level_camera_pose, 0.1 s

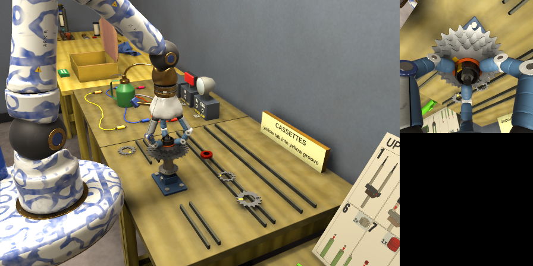R -85 463 822, 0 100 0, 70 0 72, 40, tips 0 -27 133, 25 15 132, -24 15 132. Base. Camera 603, 1 46 89, 100 -2 0
R479616456500600500570500572040t500500500i500500500m500500500 B500500500

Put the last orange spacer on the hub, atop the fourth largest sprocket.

R479616456500600500570500572050t500494501i504502501m495502501
